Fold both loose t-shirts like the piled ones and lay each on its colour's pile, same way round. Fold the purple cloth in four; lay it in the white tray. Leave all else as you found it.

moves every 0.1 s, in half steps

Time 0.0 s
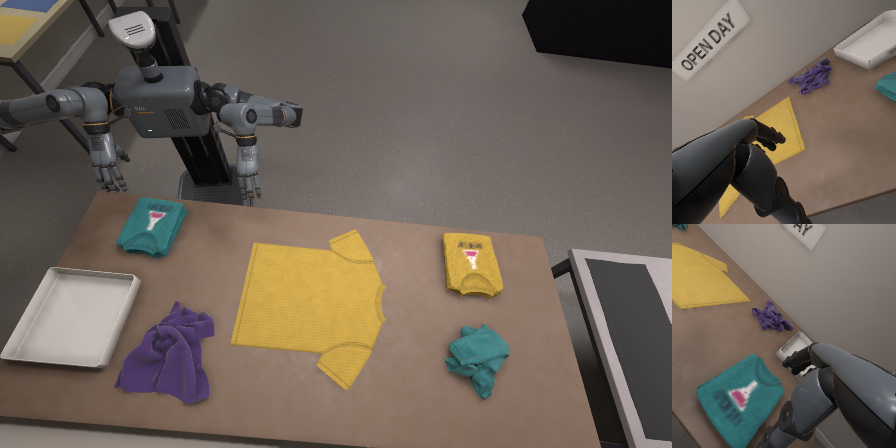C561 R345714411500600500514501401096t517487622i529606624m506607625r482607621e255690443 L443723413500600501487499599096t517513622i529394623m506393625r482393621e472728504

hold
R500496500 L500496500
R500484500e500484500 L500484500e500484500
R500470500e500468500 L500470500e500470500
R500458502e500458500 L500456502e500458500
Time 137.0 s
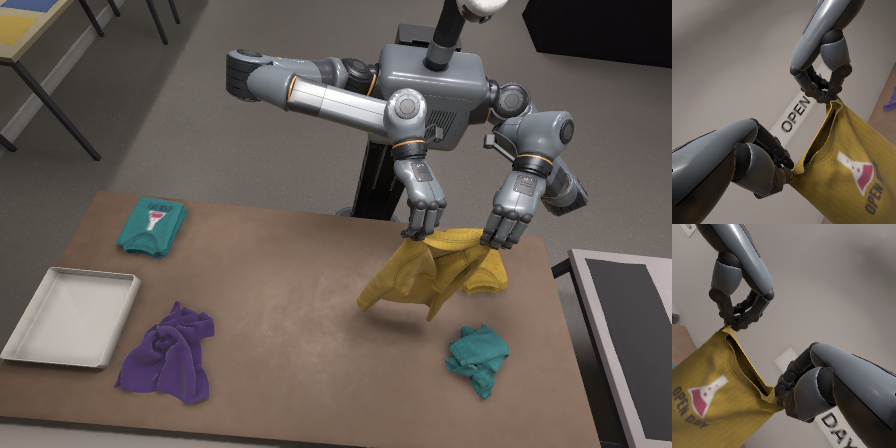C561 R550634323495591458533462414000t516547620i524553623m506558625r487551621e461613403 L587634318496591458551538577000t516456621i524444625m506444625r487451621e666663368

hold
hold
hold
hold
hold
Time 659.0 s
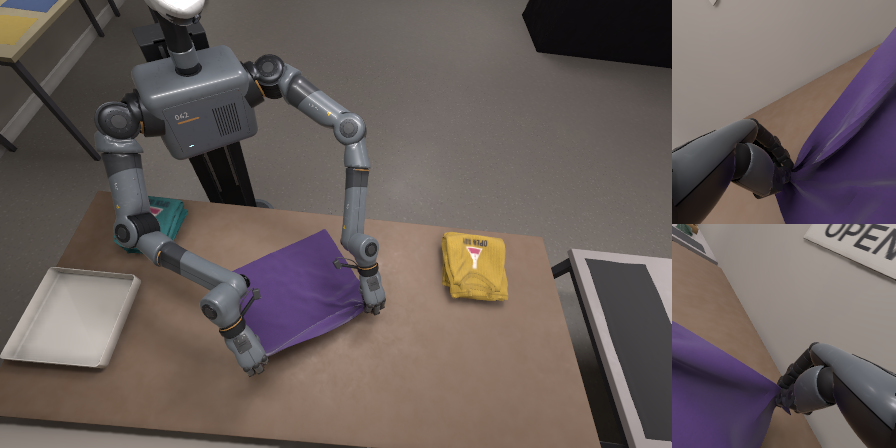C561 R466739275511598482554479418000t516543624i524553626m506550626r487548621e374706356 L547755318506599488464514592000t516453620i524445624m506442623r487446621e524670425

hold
R500500500
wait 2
R498494504 L497494506
R493488509 L493486511
R486480514 L490476517
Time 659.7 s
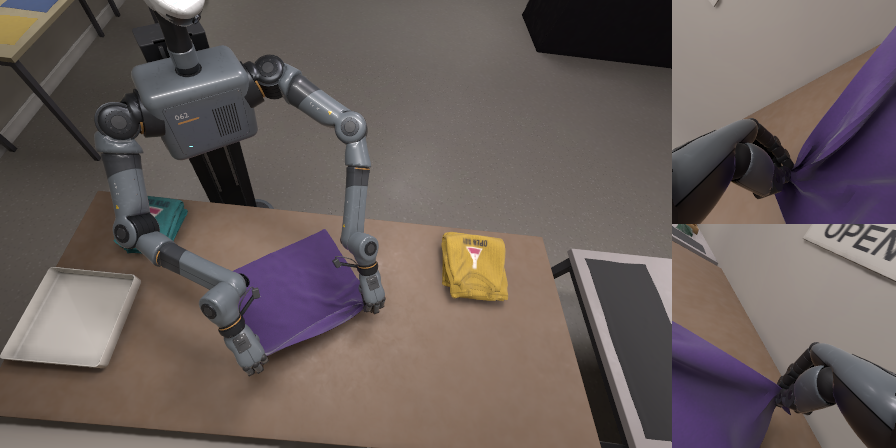C561 R465738275511598482554479418000t516543624i524553626m506550626r487548621e373706356 L547754319506599488464513592000t516453620i524445624m506442624r487446621e525669427

R484476520502502500500e476500499 L487470523498498500500
R481476522 L487466525
R484474520 L485470526500498500500e517470526
R484474520 L485470524
R484476520 L485470524502498500500
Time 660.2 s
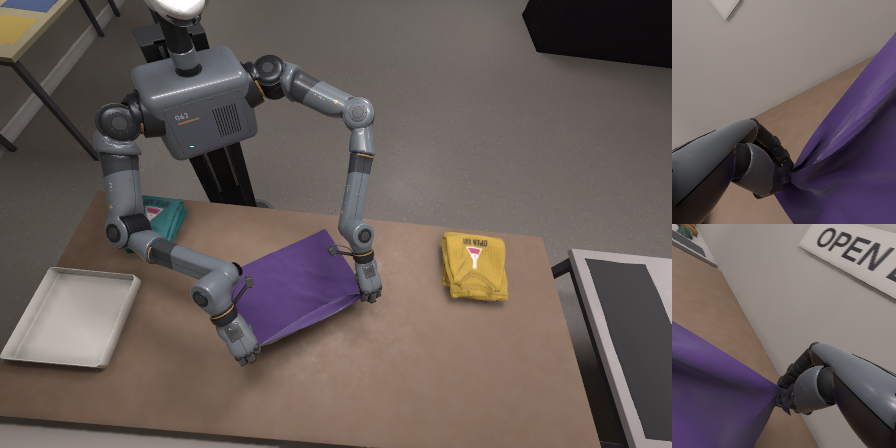C561 R461732280511598483553480418000t516543624i524553626m506550626r487548621e367707356 L543747325506599487462515591000t516453620i524445624m506442624r487446621e530662435

R484474520502502500500 L485470524
R483476522 L485470524500498500500
R485476522 L487470527
R485476522 L487470527500498500500
R483476522498502500500 L485470526498498500500
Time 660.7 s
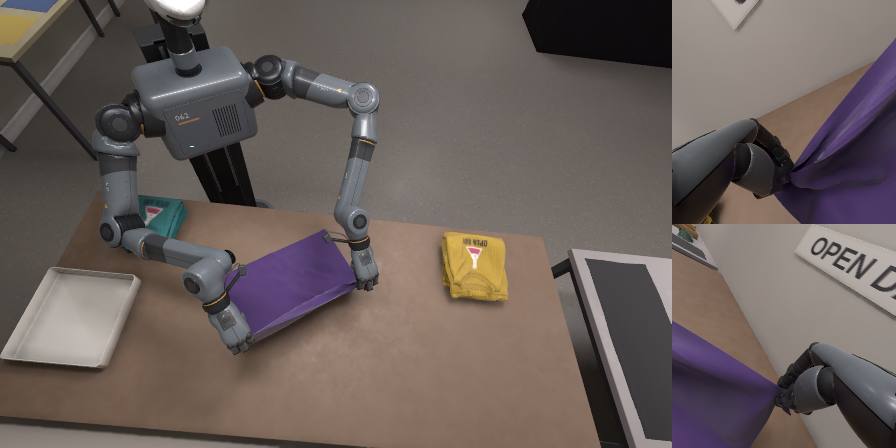C561 R456725287511598484552480417000t516543624i524553626m506550626r487548621e363708357 L539738332507599487460514591000t516453620i524445624m506442624r487446621e533656442

R483476522 L485472524
R485474522 L485472526498498500500
R485476522 L485470526
R485478522500502500500e484494502 L487472527500498498500
R485478522 L485472524498498498500
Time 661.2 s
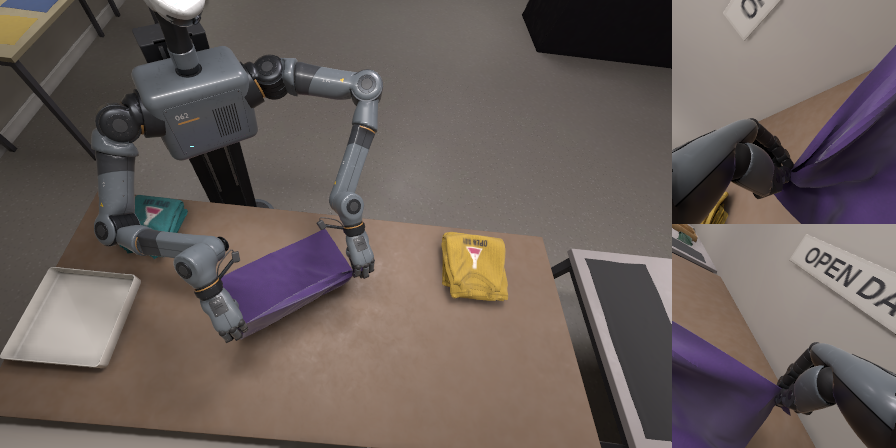C561 R453719292511598483551479417000t516543624i524553626m506550626r487548621e358709358 L535731339507599485459516590000t516453620i524445624m506442624r487446621e535652451

R488482519 L488478521
R490488513 L492486515
R495492505 L497492508
hold
hold
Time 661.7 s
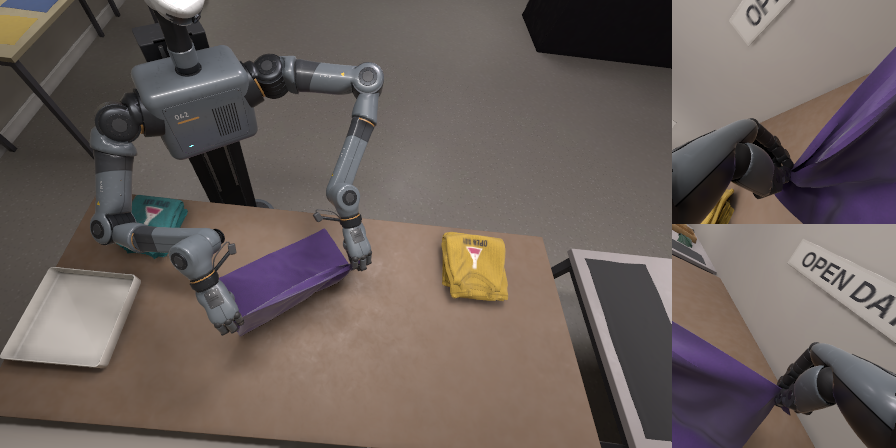C561 R450715296511598482551479416000t516543624i524553626m506550626r487548621e356708359 L533727343508598484458517589000t516453620i524445624m506442624r487446621e536650454

hold
hold
hold
hold
hold
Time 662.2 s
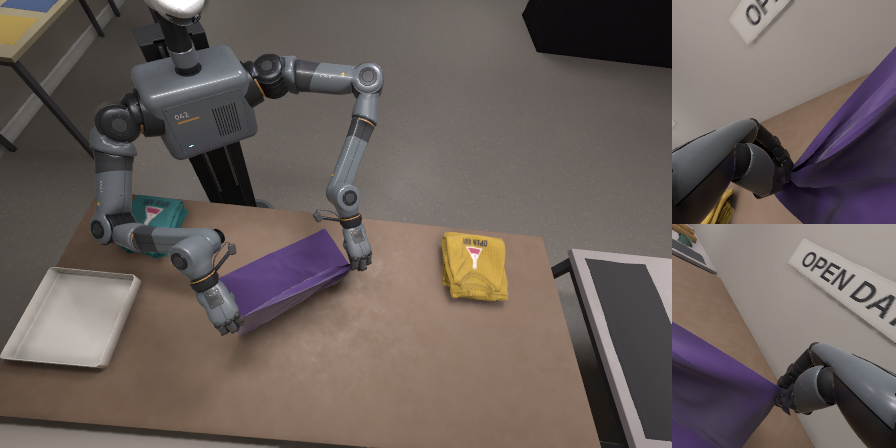C561 R450715296511598482551479416000t516543624i524553626m506550626r487548621e356708359 L533727343508598485458517589000t516453620i524445624m506442624r487446621e536650454

hold
hold
hold
hold
hold
hold
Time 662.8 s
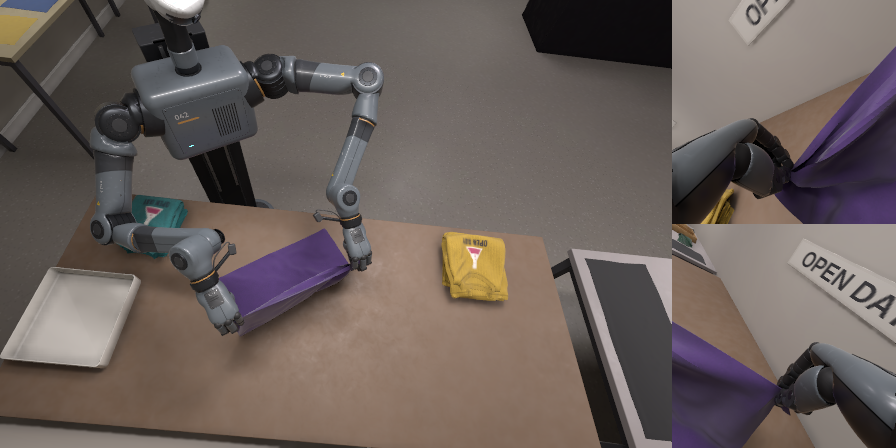C561 R450715296511598482551479416000t516543624i524553626m506550626r487548621e356708359 L533727343508598485458517589000t516453620i524445624m506442624r487446621e536650454

R495502507 L495502507498498500500
R490504517 L492504515
R483506526498502500500 L487504525496498498500
R480510534 L484506530496498498500
R478514536 L484510532496496498500
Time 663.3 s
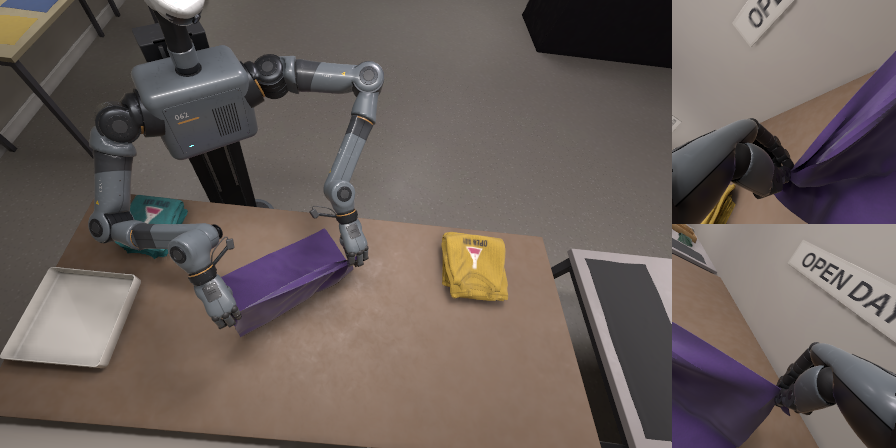C561 R448717300511598482550479416000t516543624i524553626m506550626r487548621e353711362 L531728346509598483457519588000t516453620i524445624m506442624r487446621e536651458

R478514534498502500500 L484512530494496497500e501506522
R480516532 L485514528494498497500e500506518
R480518530 L485514526496498498500e500508516
R481518528500500498500 L487514525496498498500e502508518
R483522528 L487516525496498500500e500506514
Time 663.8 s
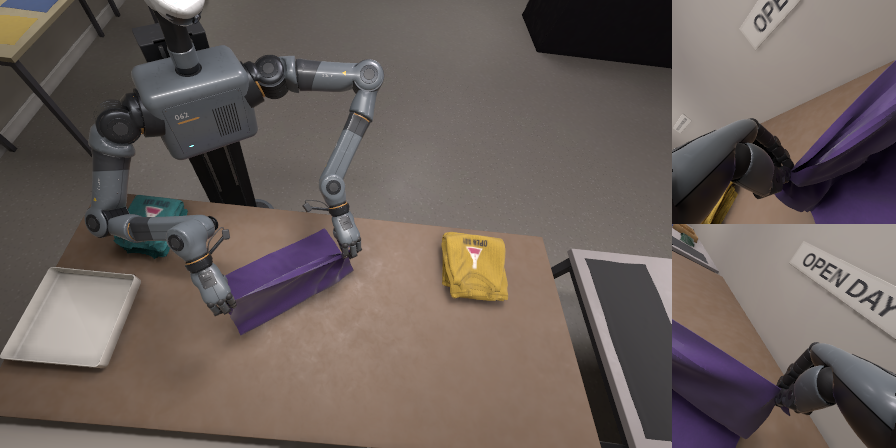C561 R443721309511597480549477416000t516543624i524553626m506550626r487548621e346714368 L527731354512597479456524586000t516453620i524445624m506442624r487446621e536653464

R483524528500502500500 L489516523496498498500e502508516
R483526528 L489518523496500498500
R483528526 L489520521496500498500
R483530524498500500500 L489520521496498498500
R483532524 L489520521496498500500
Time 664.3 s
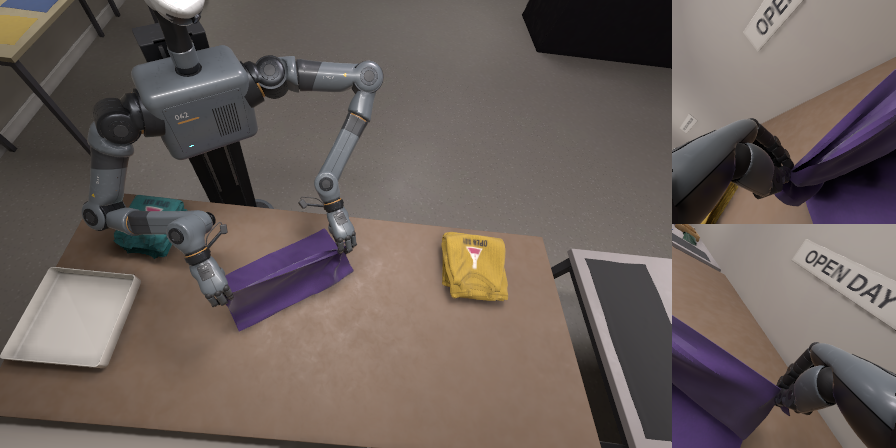C561 R438728317511597479548476416000t516543624i524553626m506550626r487548621e340717376 L524737360515596475455529585000t516453620i524445624m506442624r487446621e536657467

R483532524500502500500 L489520521494498499500
R483530524 L490520519494500497500
R485530524 L490522519496500498500
R485530524498500498500 L489524521496498498500
R485532524 L489524521496498498500
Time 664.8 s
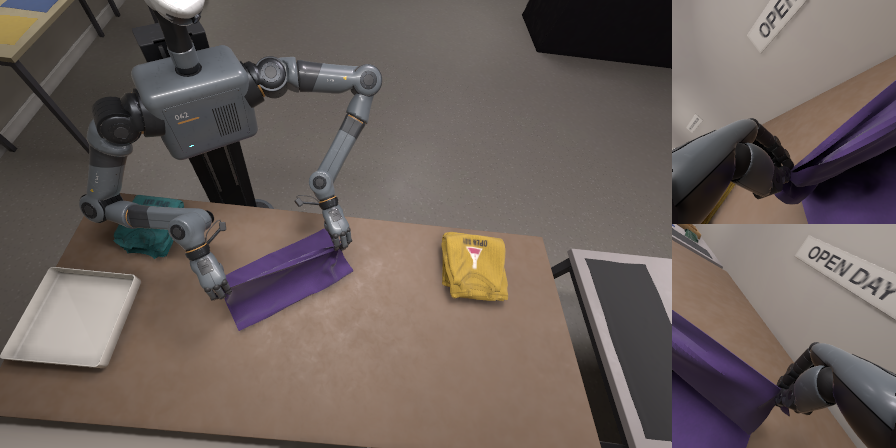C561 R434737323512597479548475415000t516543624i524553626m506550626r487548621e334719384 L520743366516594471455534583000t516453620i524445624m506442624r487446621e536661470

R485532524 L489522521496498498500
R485530524e477498523 L489524521496498498500
R485532522 L490526519496498498500
R485532522498500500500 L490526519496500498500e498514498
R485532522 L490526519494500497500
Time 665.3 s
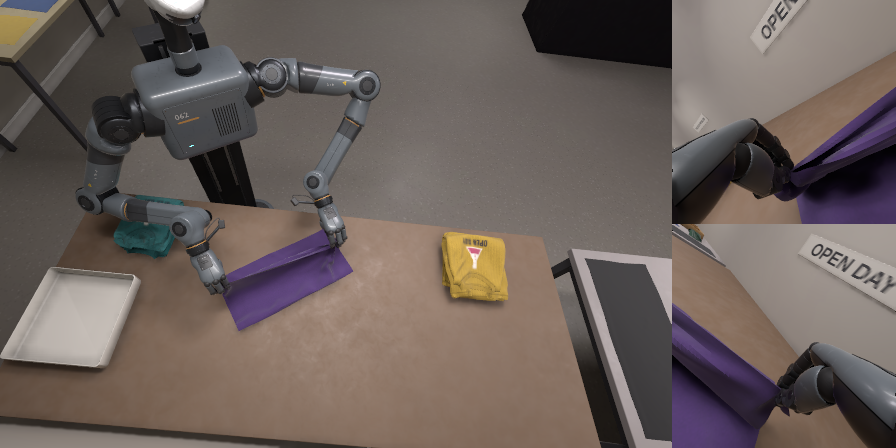C561 R430745330512597478547475416000t516543624i524553626m506550626r487548621e328719392 L518749371519593467455538581000t516453620i524445624m506442624r487446621e536665471

R485532522 L490524519494498497500
R485532522 L492526519496498498500
R485532522 L492524519496500498500
R485534522 L492524519496500498500
R486532520 L492522517
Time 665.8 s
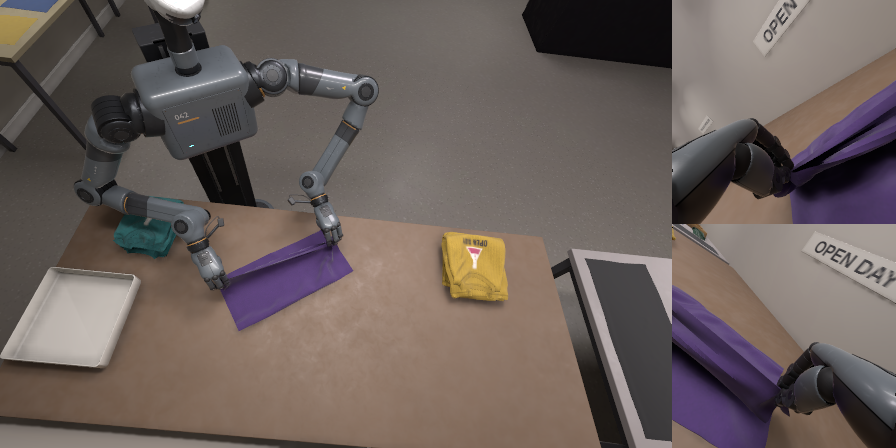C561 R426754336512597478547474416000t516543624i524553626m506550626r487548621e324719400 L515756376521591463456543579000t516453620i524445624m506442624r487446621e535670472

R488524517 L492520513498500500500
R491518511 L497514510
R495510505 L499508506498498500500
R498504502
hold
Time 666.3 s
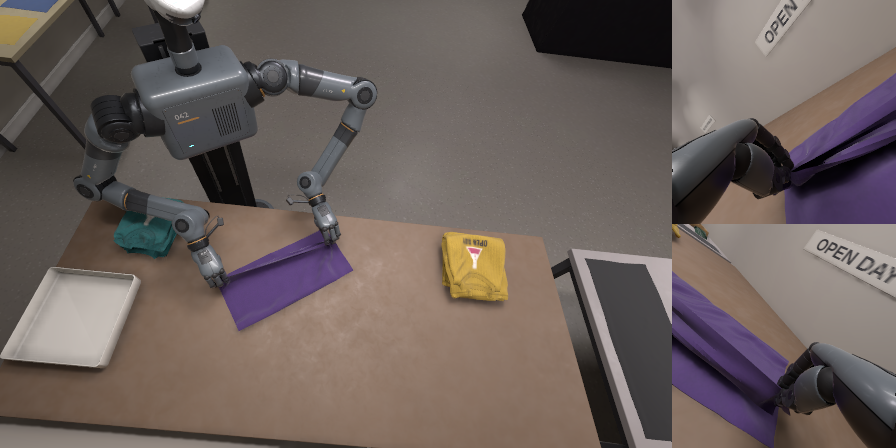C561 R424758339512597477547474416000t516543624i524553626m506550626r487548621e323719403 L513759378522590462456544578000t516453620i524445624m506442624r487446621e535673472

hold
R498502500 L502502502
R498504502 L502506504
R495508505 L501510506
R493512509 L499512506
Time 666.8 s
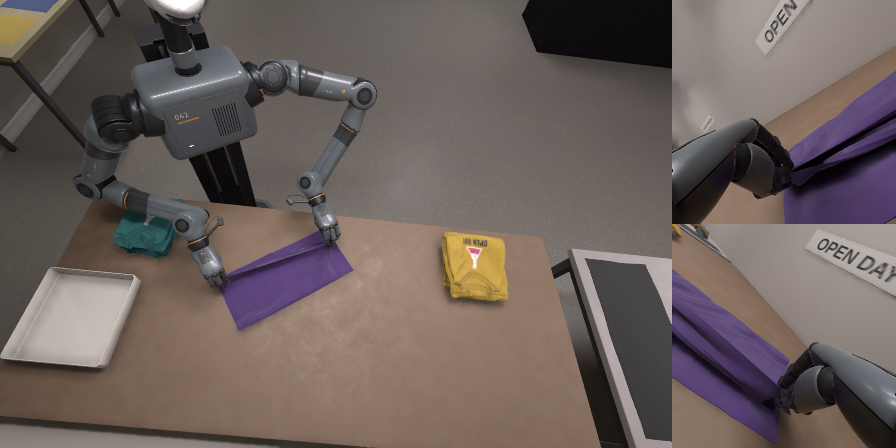C561 R424760340512597477547474416000t516543624i524553626m506550626r487548621e323718404 L513760379522590462456544578000t516453620i524445624m506442624r487446621e535673472

R493514509 L499514506
R493514507 L499514508
R493514507e493496505 L501514508504500500500e501500494
R493514507e493496505 L501512508
R495512505e495498505 L501508506504500500500
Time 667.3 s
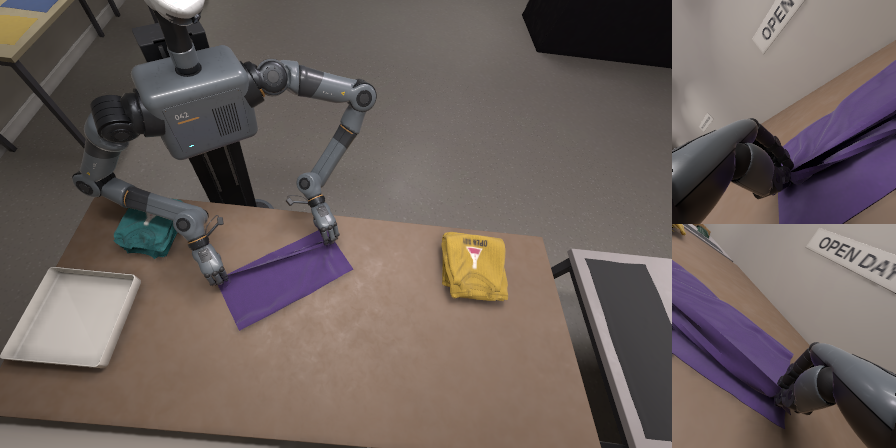C561 R422763342512597477547474416000t516543624i524553626m506550626r487548621e321718407 L513764381521590463456543579000t516453620i524445624m506442624r487446621e534674471

R496510502 L501508506506500503500
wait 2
R498500498
hold
Lt504484493i499512495m500505498
Lt503489496i499509497m500503499
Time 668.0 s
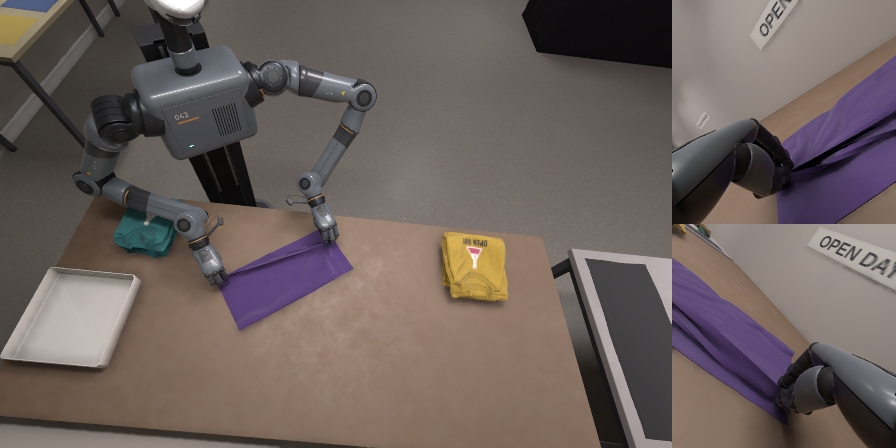C561 R422764343512597478547474416000t516543624i524553626m506550626r487548621e321718407 L512765381520591465456541580000t516453620i524445624m506442624r487446621e534674471

R498498498 L504500500504498500500t503491497i499508497
L504498500506500503500t502496498i500505498m500502499r500499500
L504496500508500503500t502505501i500500499m500501500r500496500
L504496500508500503500t501514503i501494501m500497501r499492500
L502496498507500505500t501512503i500494502m500498501r500495500
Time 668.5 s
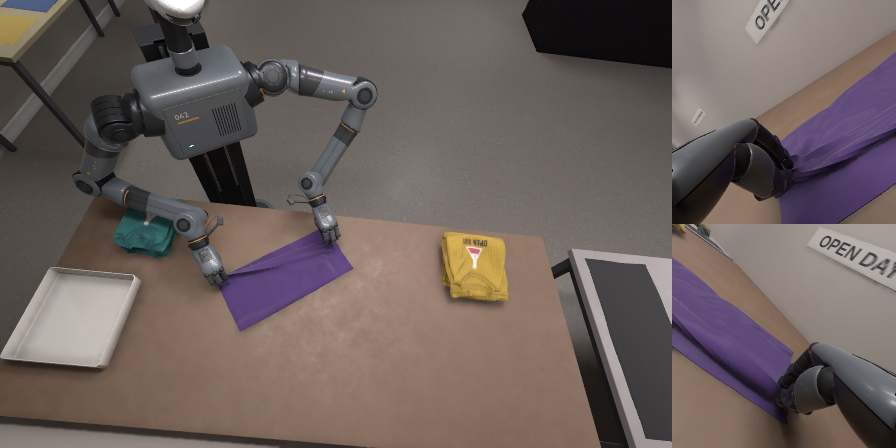C561 R422764343512597477547474416000t517543624i524553626m506550626r487548621e321718407 L513764382518594470454535582004t517462623i525442624m506441624r486441621e535672472

L500494498507500505500t500513501i501491501m500494500r499493500
L498496498509500505500t500504500i500498500m500498500r500498500
L498496498509500505500t500507500i501494500m500494500r499494500
L500494498509500505500t500502500i500498500m500498500r500498500
L502494498509500505500t500507500i501493500m500493500r499493500
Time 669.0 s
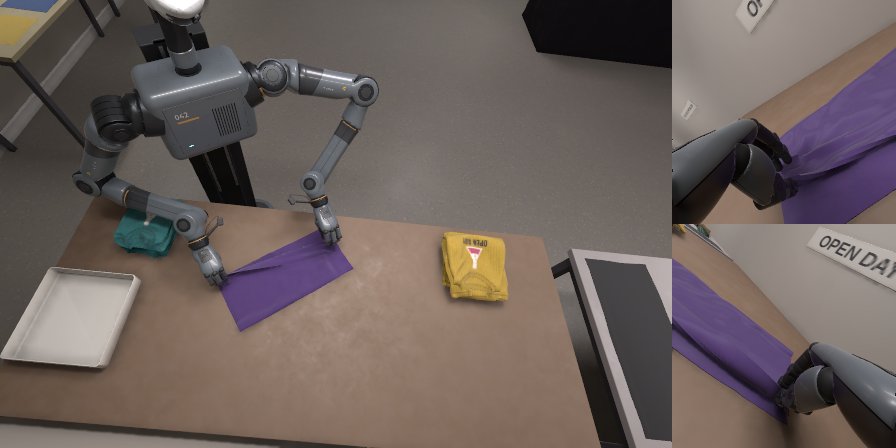C561 R422764343512597477547474416000t517543624i524553626m506550626r487548621e321718407 L513763381513597478452526584020t517472623i525435625m506435625r486435621e535669471

L500494498511500505500t500502500i500498500m500498500r500498500
L500494498511500505500t500507500i501494500m500493500r499493500
L502494498509502505500t500502500i500498500m500498500r500498500
L502494496509502505500t500507500i501493500m500493500r499493500
L500494496511500507500t500502500i500498500m500499500r500498500
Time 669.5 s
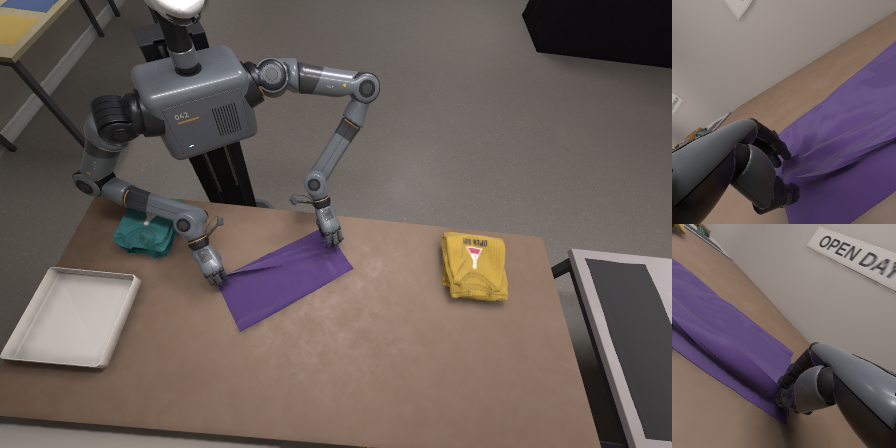C561 R422764343512597477547474416000t517543624i524553626m506550626r487548621e321718407 L513762381509599486452516586033t517478623i526428625m506428625r485428621e536666470

L500492498511500507500t500507500i501494500m500494500r499494500
L500492498511500505500t500502500i500499500m500498500r500499500
L500492496511500505500t500507500i501494500m500493500r499494500
L498492496511500507500t500502500i500498500m500498500r500498500
L500492496509500505500t500506500i501494500m500494500r499494500
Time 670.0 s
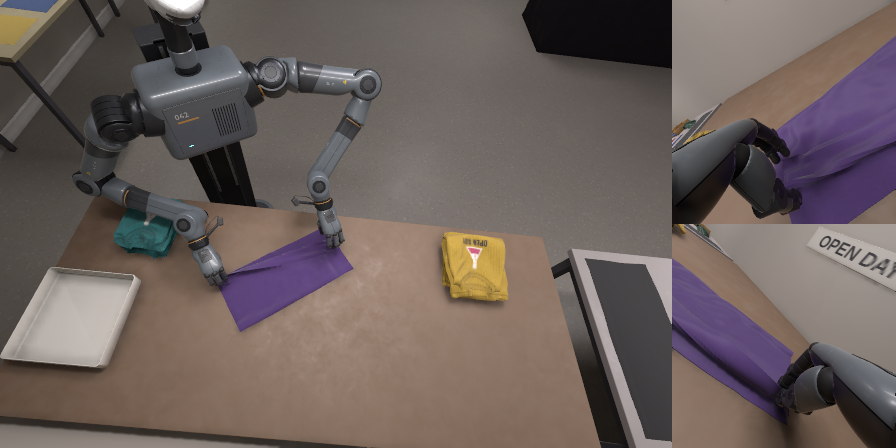C561 R422764343512597477547474416000t517543624i524553626m506550626r487548621e321718407 L513760380502600498451503587047t517485623i526422625m506421625r485421621e536662468

L500494498508500503500
Lm500497500
hold
hold
L503498492504502502500t500502500i500498500m500498500r500498500
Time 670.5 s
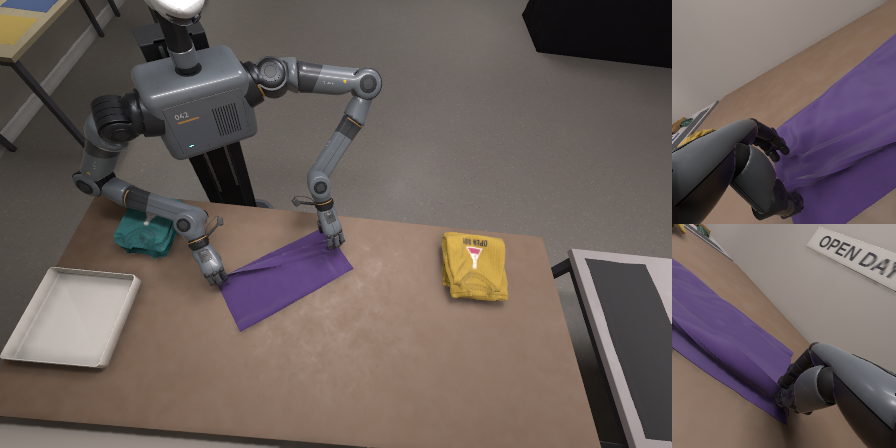C561 R422764343512597477547474416000t517543624i524553626m506550626r487548621e321718407 L513759380501600501451500587054t517489623i527418625m506418625r484417621e536661468

L504498484508504503500e501490478
Re500500502 L505498478511504505500t500505500i500496500m500496500r500496500e502486470
L505498476513504508500t500502500i500498500m500498500r500498500e502484466
L504500480513506508500t500506500i501495500m500495500r500495500
L504498482513506508500t500502500i500498500m500498500r500498500
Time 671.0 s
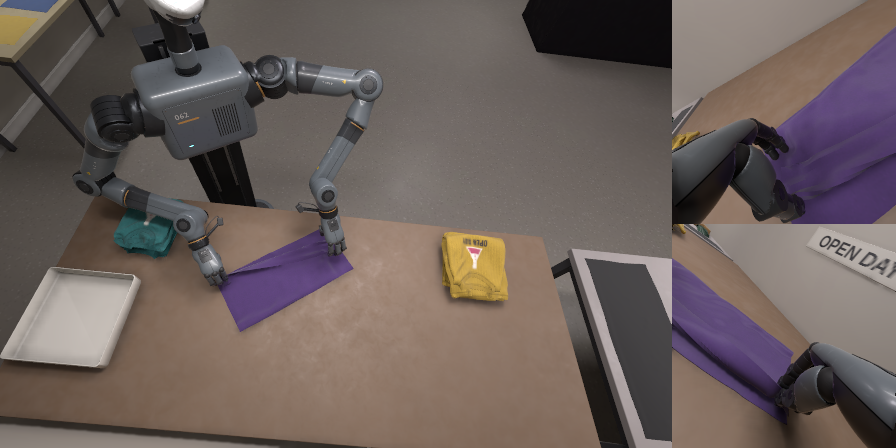C561 R422764342512597477547474416000t517543624i524553626m506550626r487548621e321718407 L514759375495599512455487588065t517494623i527412625m506412625r484412621e536658461

L504510486515508508500t500507500i501494500m500494500r499494500
L501520490515508508500t500505500m500495500
L498522498511506505500
L495518505508502503500
L495510511
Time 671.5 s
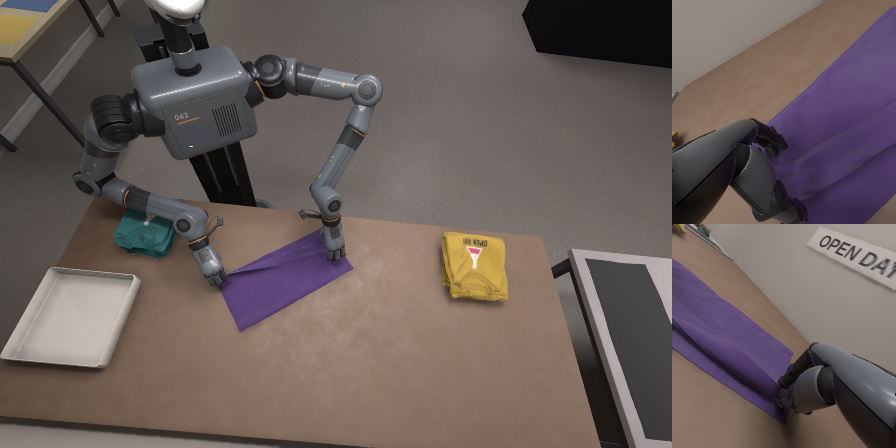C561 R422764342512597477547474416000t517543624i524553626m506550626r487548621e321718407 L514763374490597522460476588075t516499624i528408625m506407625r483407621e536657454

L492502515500502500500
L492498517
L492500519500502500500
L489500523
L489500527500502500500
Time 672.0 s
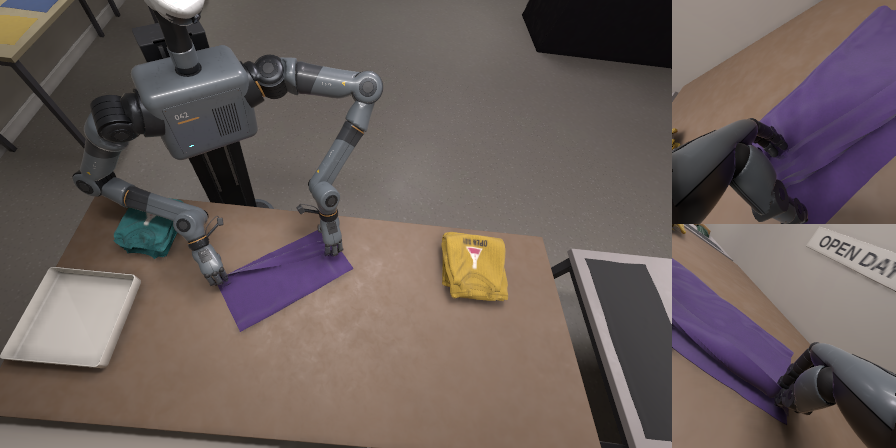C561 R422764342512597477547474416000t517543624i524553626m506550626r487548621e321718407 L512763380491597522461476589075t516499623i528408625m506407625r483407621e536657457

L487498529
L487498529500502500500
L487500527
L492500519
L497500510
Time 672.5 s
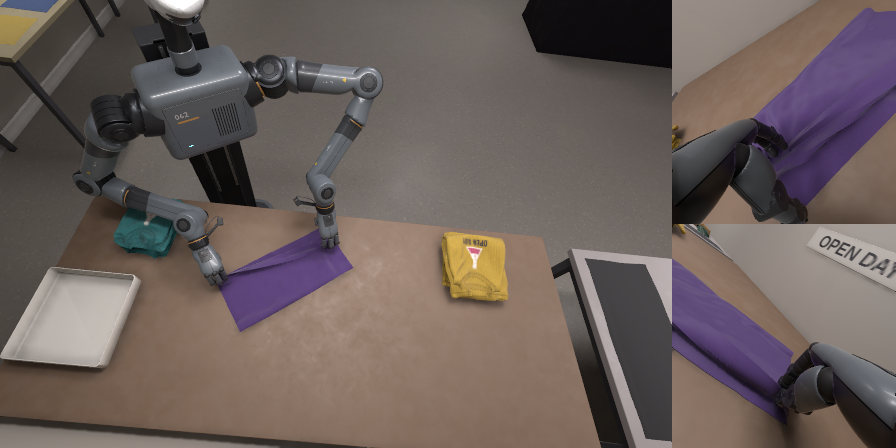C561 R422764343512597477547474416000t517543624i524553626m506550626r487548621e321718407 L509763386491597522462476590076t516499623i528408625m506407625r483407621e536657463

hold
hold
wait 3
L497500506500502500500
L497500510
L494500515500502500500
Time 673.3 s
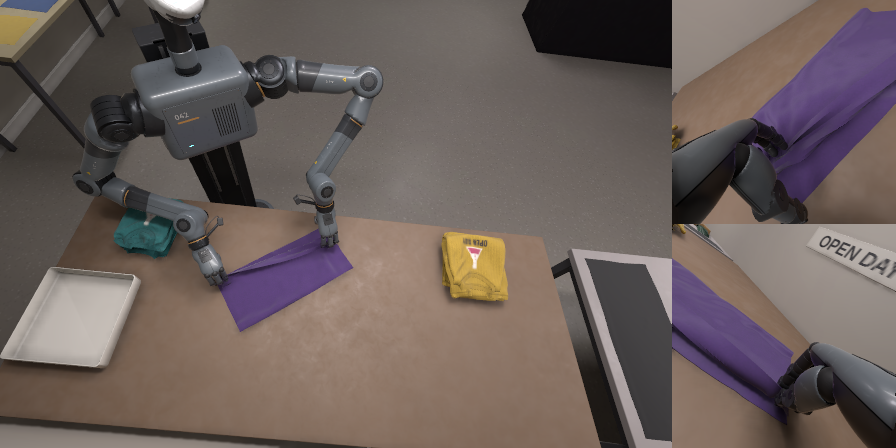C561 R422764343512597477547474416000t517543624i524553626m506550626r487548621e321718407 L508763388491597523463476590076t516499623i528408625m506407625r483407621e536657464

L494500517500504500500
L494500519500504500500
L492500519500504500500e499494510
L492500519500504500500e499492508
L494500519500504500500
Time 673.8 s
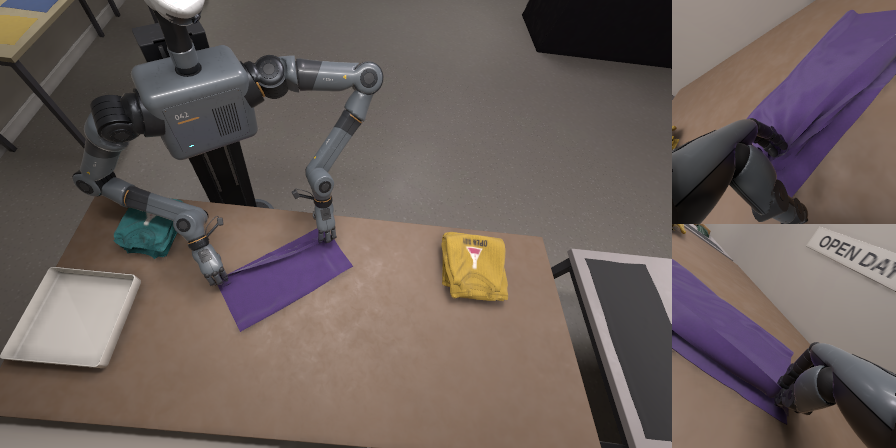C561 R422764342512597477547474416000t517543624i524553626m506550626r487548621e321718407 L506763393492597523467476591076t516499623i528407625m506407625r483407621e536656467

L493500521
L494500519500504500500
L494500515
L495502511
hold
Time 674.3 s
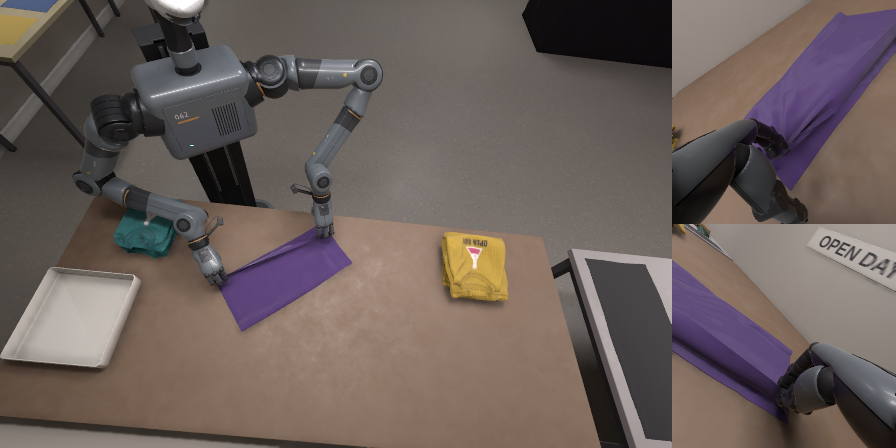C561 R422764343512597477547474416000t517543624i524553626m506550626r487548621e321718407 L505763397493597523469476592076t516499623i528407625m506407625r483407621e536655470

hold
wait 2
L502494498t500499500m500501500
L502488496498500500500t500498500i500502500m500502500r500502500
L503484492496500498500t500495501m500501500r500505500
L505482489494500497500t500498500i500501500m500502500r500502500
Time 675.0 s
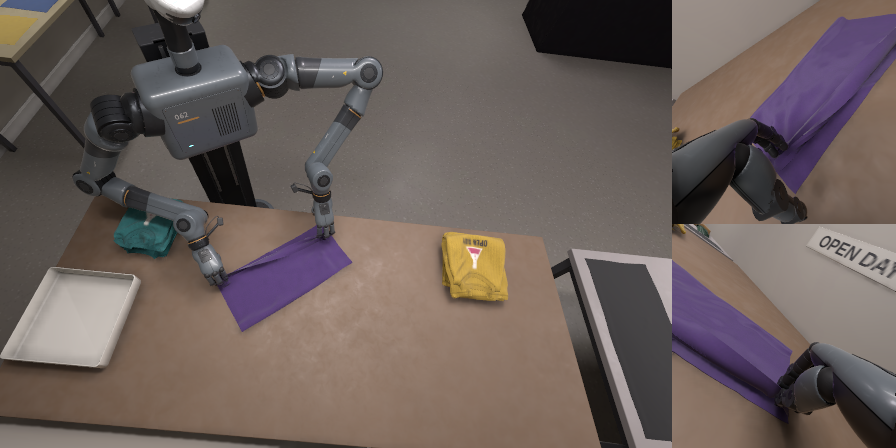C561 R422764343512597477547474416000t517543624i524553626m506550626r487548621e321718407 L506761396494598521469478592071t516496624i528409625m506408625r484411621e536654471

L508482487492498497500t500499500m500501500r500504500
L508482485492496497500t501492500i500504500m500503500
L508484481490496497500t500499500i500501500r500502500
L509486479490496497500t500497500i500504500m500505500r500505500
L509492479492496497500t500497500i500504500m500505500
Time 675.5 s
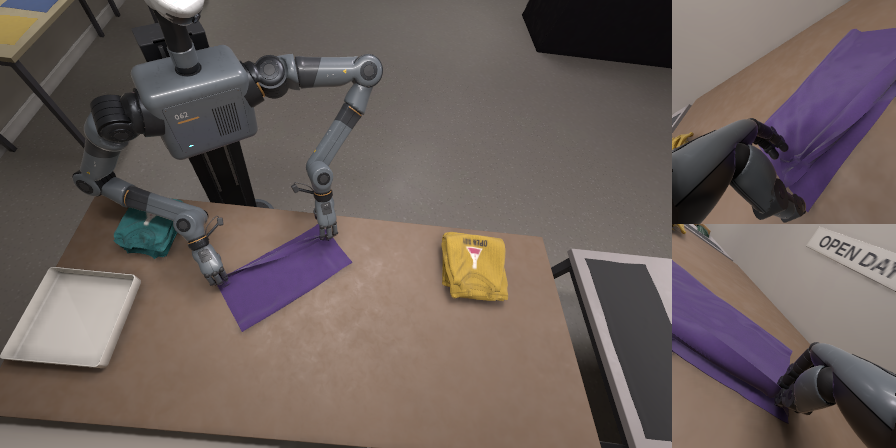C561 R422764343512597477547474416000t517543624i524553626m506550626r487548621e321718407 L508757391496599513465486593063t517493624i527412625m506413625r484415621e536654473

L509494477492494497500t500497500i499506500m500505500r500505500
L511498477490494497500t500497500m500505500r500504500
L511500479492494497500t500497500i500504500m500505500r500505500
L508500481492494497500t500497500i500504500m500505500
L509500479492494497500t500497500i500504500m500505500r500505500
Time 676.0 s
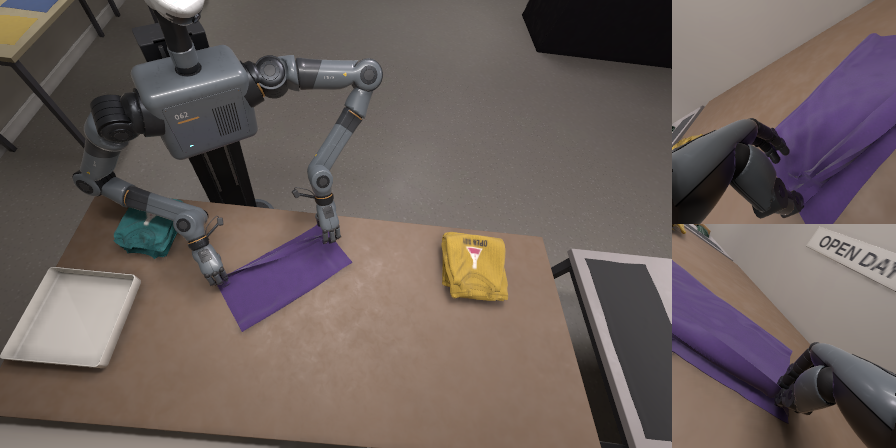C561 R422764343512597477547474416000t517543624i524553626m506550626r487548621e321718407 L510756385498600506460493592052t517488624i527419625m506420625r485422621e536656471

L509500479492494497500t500496500i500505500m500505500
L509500479493494495500t500496500i500505500m500505500r500504500
L506502483494494497500t500496500i499505500
L503502488496496498500t500496500i500504500e501502488
L503500494m500501500
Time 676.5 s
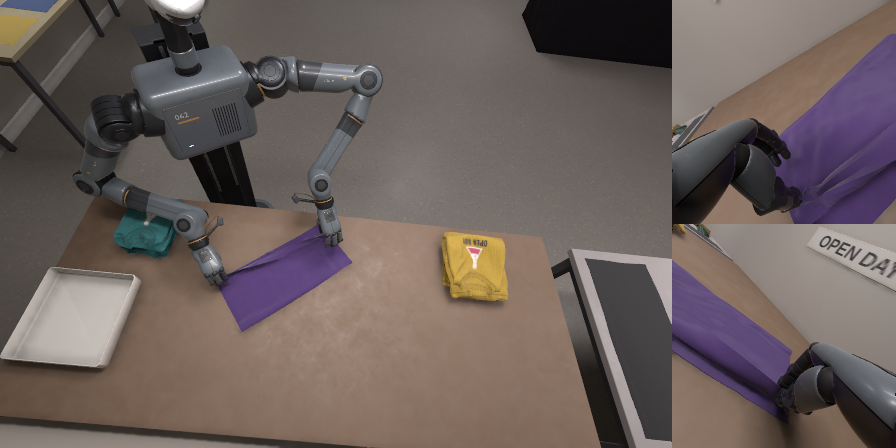C561 R422764343512597477547474416000t517543624i524553626m506550626r487548621e321718407 L512756380501600501456500590040t517483624i526426625m506426625r485426621e536658468

Lt500492499i500505499m500503499
Lt500498500i500501500m500501500
L500500500i500499500
Lt500501500i500499500r500501500
L500506502500498500500
L500510504500494500500t500497500i500503500m500503500r500503500
